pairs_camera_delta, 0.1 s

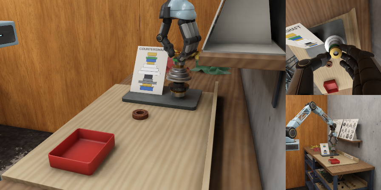R 114 -145 851, 4 93 37, 78 21 -59, 26, tips 0 -18 171, 30 26 177, 0 31 180, -30 34 178. Camera 373, -2 -93 -37

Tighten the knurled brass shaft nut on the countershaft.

position x=+2 y=-1 z=+0 rotation rx=+0.3 ry=+2.4 rz=+2.1 grip=-15 thumb thumb_x=+0 thumb_y=+28 thumb_z=-18 index index_x=+1 index_y=-19 index_z=-6 middle middle_x=-1 middle_y=-18 middle_z=-4 ring ring_x=+0 ring_y=+0 ring_z=+0
